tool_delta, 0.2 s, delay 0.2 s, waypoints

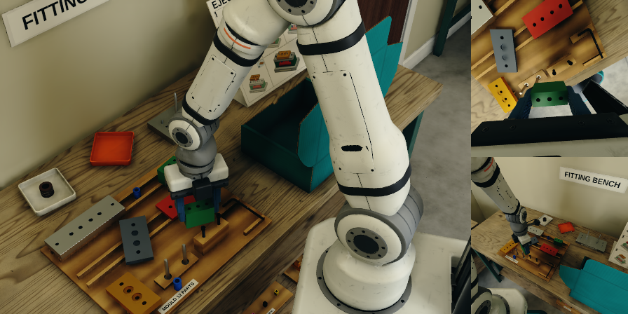R -73 905 773, -1 100 0, 94 1 35, 58. Base. Camera 1913, 0 70 71, 100 0 0

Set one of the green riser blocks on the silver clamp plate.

R553504494500500516490 B501500500
